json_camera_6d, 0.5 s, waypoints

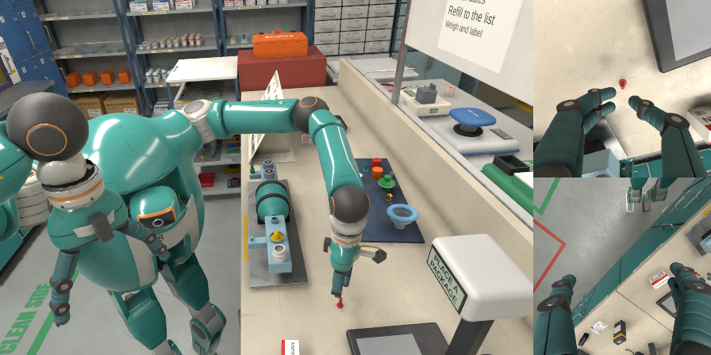R -216 144 475, 4 84 54, 66 -43 62, 126, tips 0 -75 146, 12 74 147, -12 74 147. L 166 246 757, 4 83 55, -36 53 -77, 17, tips 0 18 145, 12 -16 146, -12 -17 146. Base. Camera 694, -5 -84 -54
{"right": {"position": [-0.216, 0.144, 0.475], "rotation": [-0.754, -0.330, 0.568, 0.656, -0.434, 0.618], "gripper": 0.126, "thumb": [0.000, -0.075, 0.146], "index": [0.012, 0.074, 0.147], "middle": [-0.012, 0.074, 0.147]}, "left": {"position": [0.166, 0.246, 0.757], "rotation": [0.932, 0.169, -0.322, -0.361, 0.525, -0.771], "gripper": 0.017, "thumb": [0.000, 0.018, 0.145], "index": [0.012, -0.016, 0.146], "middle": [-0.012, -0.017, 0.146]}, "base": [0.000, 0.000, 0.000]}

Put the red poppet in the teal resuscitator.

{"right": {"position": [-0.216, 0.144, 0.475], "rotation": [-0.754, -0.330, 0.568, 0.656, -0.434, 0.618], "gripper": 0.126, "thumb": [0.000, -0.075, 0.146], "index": [0.012, 0.074, 0.147], "middle": [-0.012, 0.074, 0.147]}, "left": {"position": [0.168, 0.278, 0.778], "rotation": [0.932, 0.167, -0.322, -0.361, 0.524, -0.771], "gripper": 0.006, "thumb": [0.000, 0.011, 0.145], "index": [0.012, -0.010, 0.146], "middle": [-0.012, -0.011, 0.146]}, "base": [0.000, 0.000, 0.000]}
